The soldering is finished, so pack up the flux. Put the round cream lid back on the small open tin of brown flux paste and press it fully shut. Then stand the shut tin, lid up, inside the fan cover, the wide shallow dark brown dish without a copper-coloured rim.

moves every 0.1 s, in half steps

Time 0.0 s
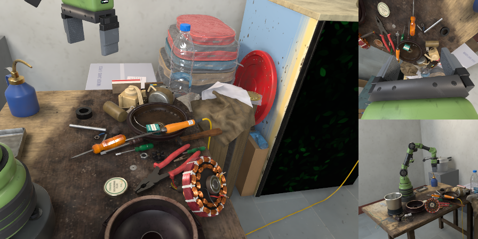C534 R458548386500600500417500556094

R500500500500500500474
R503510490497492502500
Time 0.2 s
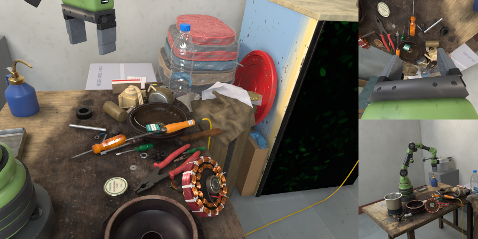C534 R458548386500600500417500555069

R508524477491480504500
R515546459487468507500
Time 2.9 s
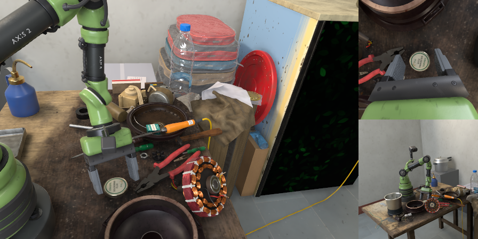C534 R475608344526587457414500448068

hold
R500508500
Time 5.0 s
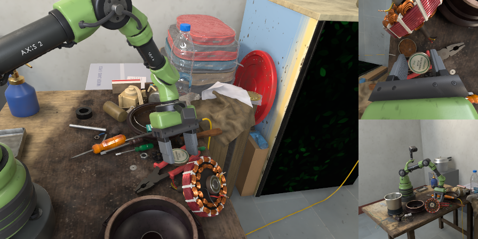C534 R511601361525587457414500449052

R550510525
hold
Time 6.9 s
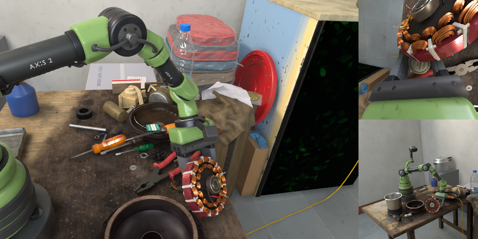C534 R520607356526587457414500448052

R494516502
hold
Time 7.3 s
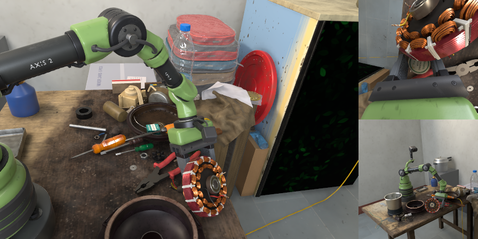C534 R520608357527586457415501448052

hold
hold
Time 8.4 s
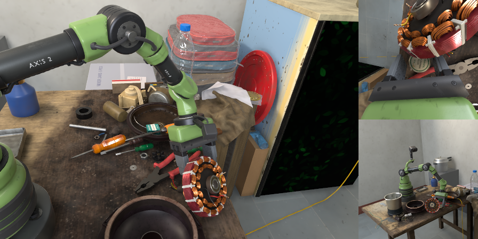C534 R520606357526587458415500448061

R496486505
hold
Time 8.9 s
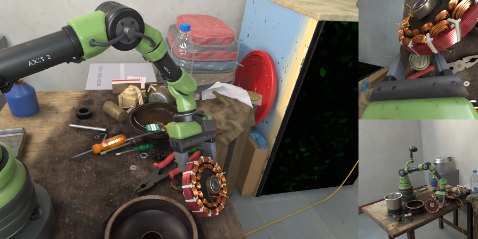C534 R519605358526587457415500448061

R501502502500500500463
hold
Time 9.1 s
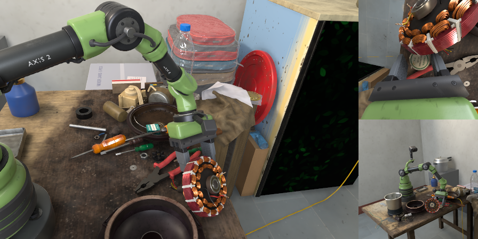C534 R520605358526587458415500448044

R500504500
R500506500
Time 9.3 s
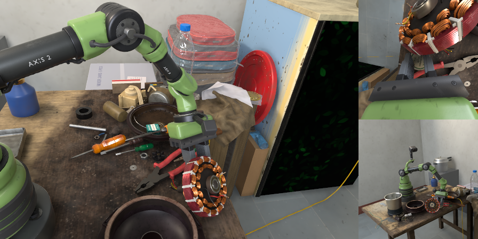C534 R520605358526587458415500448024

R499510498
R499512498
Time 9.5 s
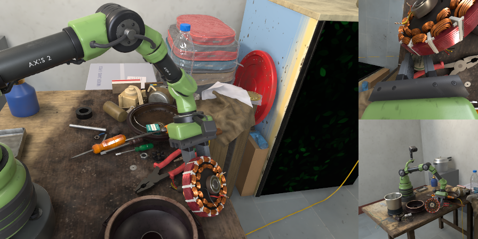C534 R520605358526587457415500448024

R499516498
R496520498
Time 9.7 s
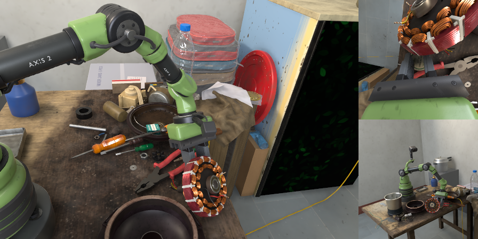C534 R519606358526587458415500448024

R496522498
R495524496
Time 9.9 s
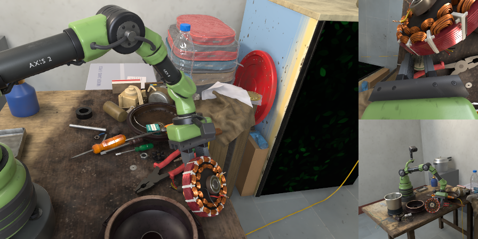C534 R519607358527587458415501448024

R496522495
R496522495
hold
R496520495
R499506496
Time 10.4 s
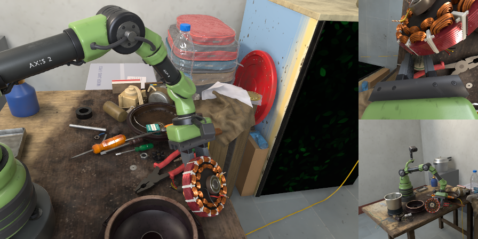C534 R519607358527587458415501448024

R502492496
R503488498
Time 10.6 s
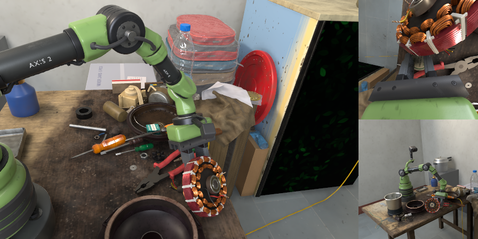C534 R519606358526587458415500448024

hold
hold
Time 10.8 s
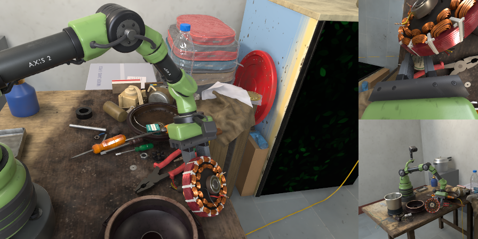C534 R520605358526587458415500448024

hold
hold
R500498500500500500540
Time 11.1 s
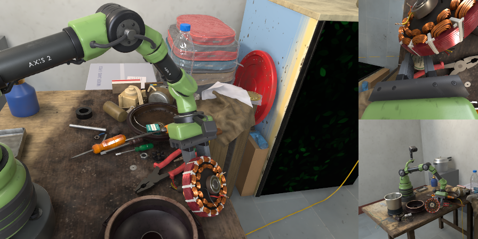C534 R520605358526587457415500448024

R500500500500500500540
R500500500500500500529
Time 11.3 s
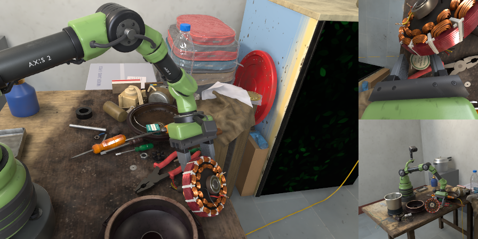C534 R520605358526587458415500448050

hold
hold
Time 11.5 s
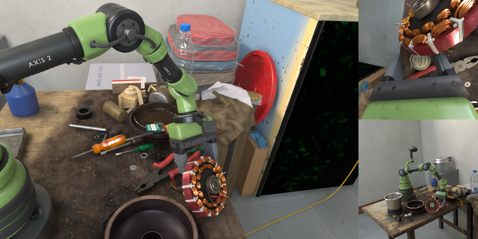C534 R520605358526587458415500448068

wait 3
R499504496
R500510493
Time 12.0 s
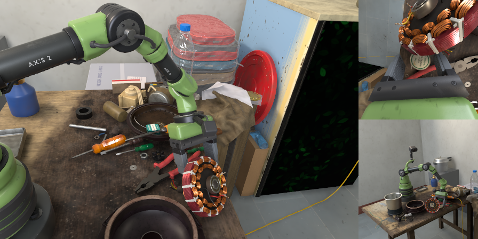C534 R520605358526587458415500448068

R500518493
R501520494
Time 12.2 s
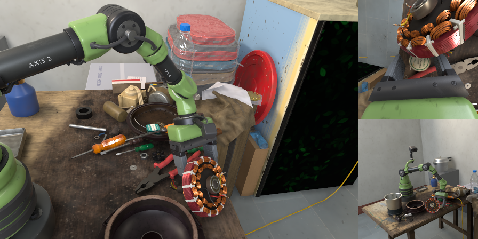C534 R520607357526587458415500448068

R500516497
hold
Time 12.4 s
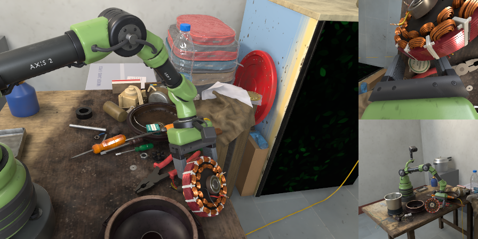C534 R520608357526587457414500448068

hold
hold
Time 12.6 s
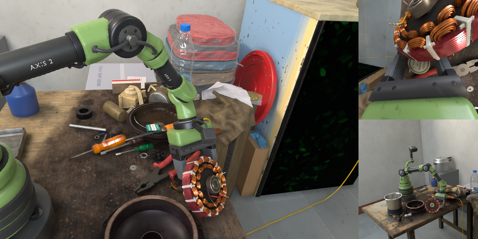C534 R520609357526587457415500448068

R500500500500500500460
R500500500500500500460
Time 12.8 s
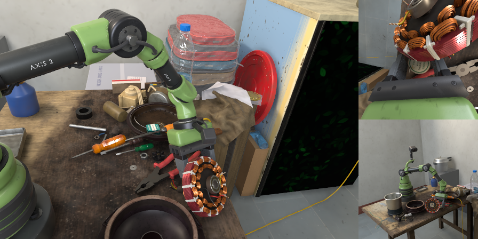C534 R520609357526587458415500448052

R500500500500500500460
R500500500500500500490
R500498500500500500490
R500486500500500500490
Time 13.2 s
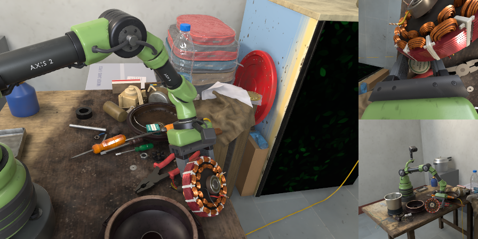C534 R520609356526587457414500448052

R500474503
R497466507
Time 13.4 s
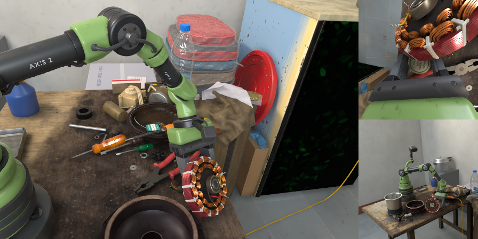C534 R520607357526587458415500448052

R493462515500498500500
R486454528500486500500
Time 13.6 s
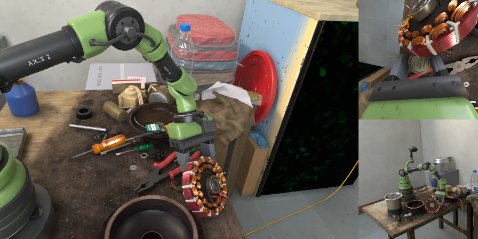C534 R519604357526587458415500448053

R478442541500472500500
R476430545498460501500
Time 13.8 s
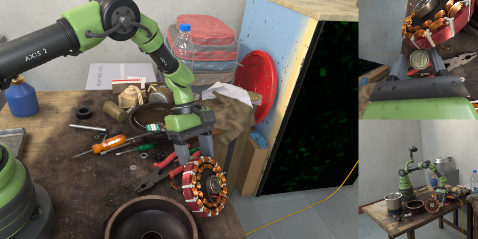C534 R518601359528587459417500445053

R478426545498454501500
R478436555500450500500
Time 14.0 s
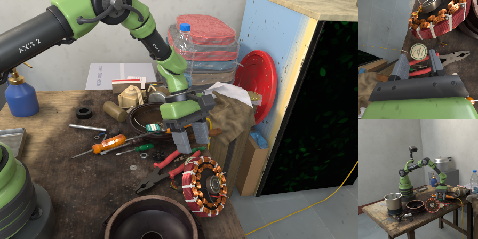C534 R516593364534587463426500432042

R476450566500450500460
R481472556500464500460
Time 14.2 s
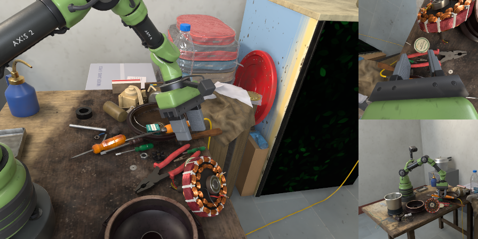C534 R515589368538587467434500425042

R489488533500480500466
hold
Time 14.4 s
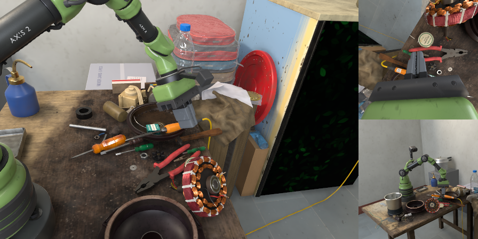C534 R513587373541586472444500417000

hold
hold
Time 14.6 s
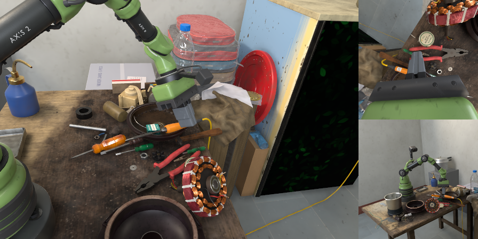C534 R513587374542586472444500417000

R505514489504508505540
R510528480506518508540
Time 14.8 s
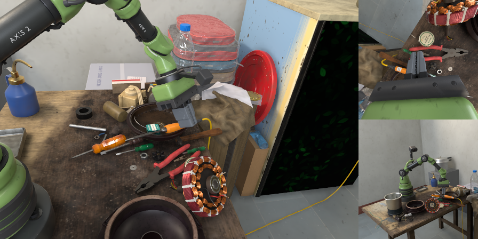C534 R513587373541587472444500417013

R517544468509526513540
R520552463511530515533
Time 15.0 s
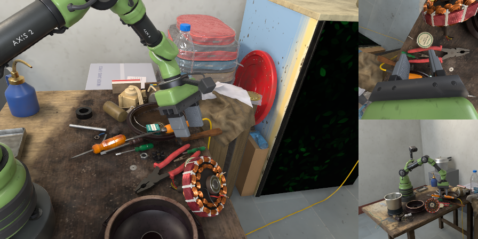C534 R514590371536589472438500422052

R519554462510532517500
R516550464510532517500
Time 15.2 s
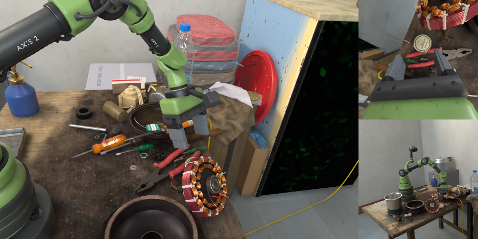C534 R516595368529591471431499428067

R512540472508530519500
R509530479507526517500
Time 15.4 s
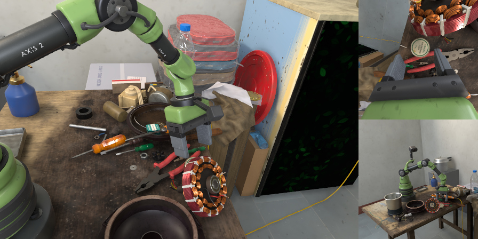C534 R517599365522593472425497434067

R505518486504518512500
R503508493
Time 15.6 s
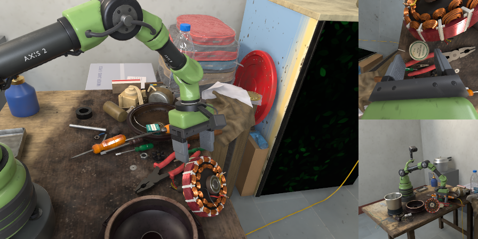C534 R517601364516595472421495439067

hold
hold
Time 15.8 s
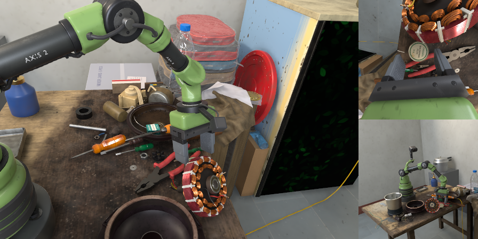C534 R517601363514595472420494440067

hold
R508518487
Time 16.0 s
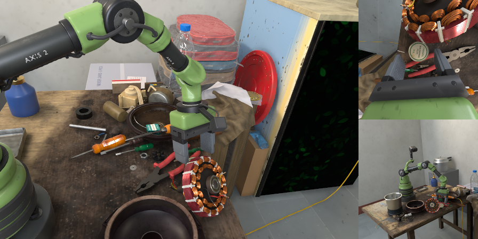C534 R517601363514595472420494440067

R514534478498500501500
R516540474
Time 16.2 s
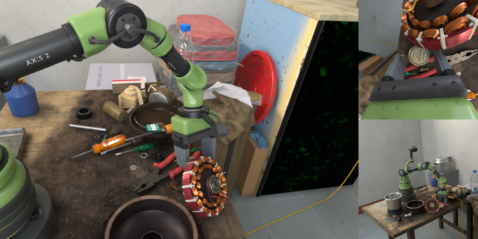C534 R519604361514595471420494440067

R512532479
R509520489
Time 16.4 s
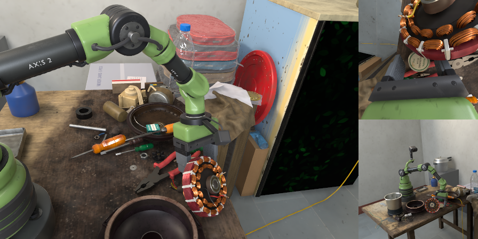C534 R520607360514595471420493440067

hold
hold
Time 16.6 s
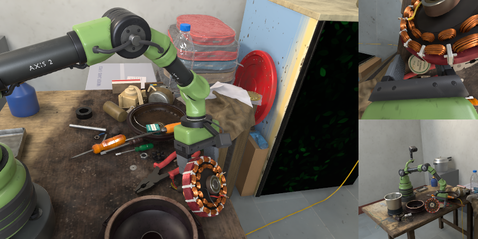C534 R520608359514595471420493440067

R500500500
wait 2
R500500500500500500460
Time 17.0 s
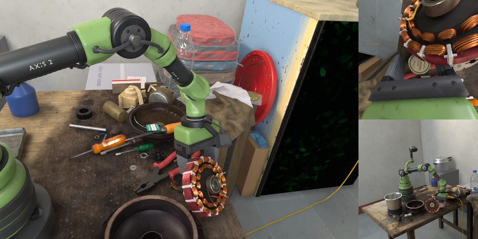C534 R520608359514595471420494440066

R500500500500500500460
R500500500500500500460
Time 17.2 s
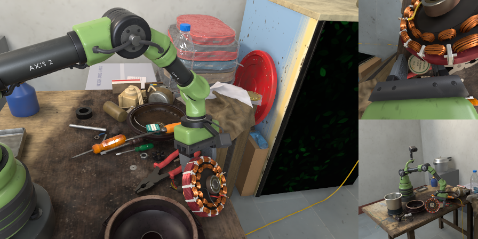C534 R520608359514595471420494440052

R500500500500500500490
R498492501500500500490
R497482502500500500490
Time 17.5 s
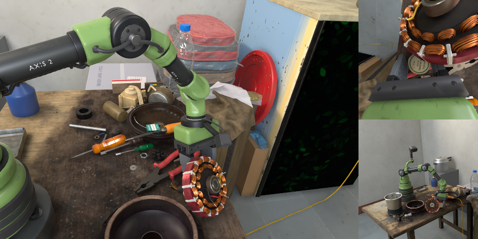C534 R520607359514595471420494440052

R493466510500494497500
R488454518501482494500
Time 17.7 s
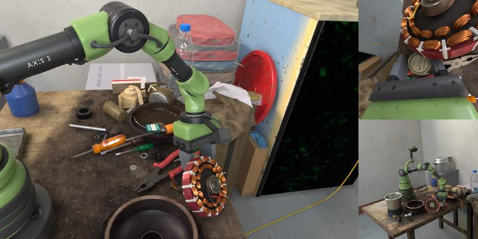C534 R519604360515595472421494439052

R486442528500470490500
R483432532501462487500
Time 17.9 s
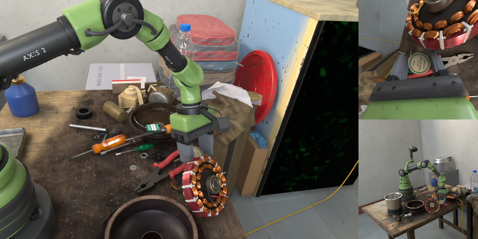C534 R519601362519594473425496434052

R480428537501458484500
R477428544501456484500
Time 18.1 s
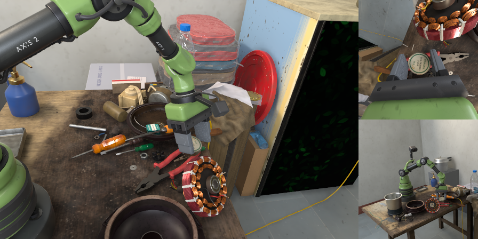C534 R517593365528593477436500423052

R474440553499456486500
R473454564499456488500
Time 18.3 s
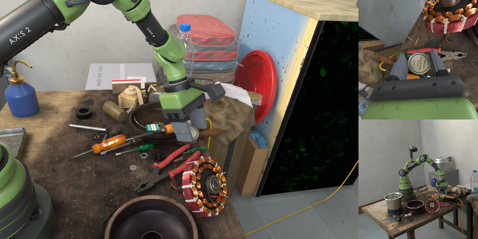C534 R514588370535592480446502416052

R471470573499456488500
R471482580499456488500
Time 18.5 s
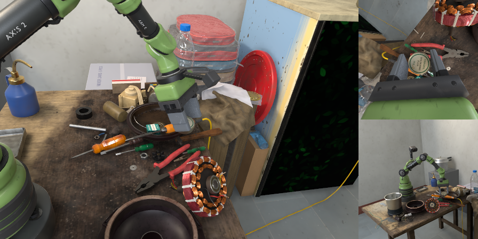C534 R512586376540590485457504410052

R469492584499456488500
R471500586499456488500
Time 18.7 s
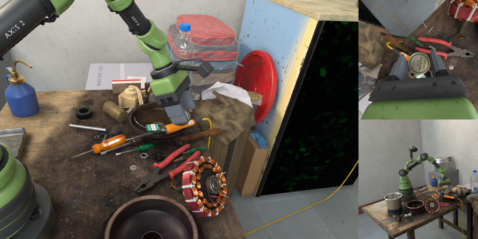C534 R510585383545589490470504405052

R469510584496456488500
R471518583496456488500
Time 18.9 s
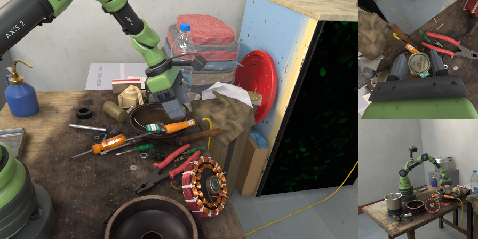C534 R507586390549587495482504402052

R470528578497456490500
R474534570497454490500
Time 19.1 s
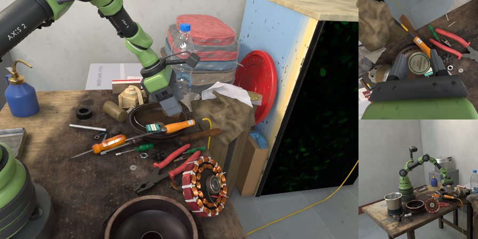C534 R505588397552585500495503400052

R478538558496456491500
R484536546494458492500
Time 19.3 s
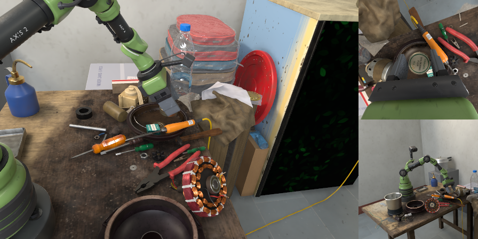C534 R503591402554584506508502400052

R488530531495466494500
hold
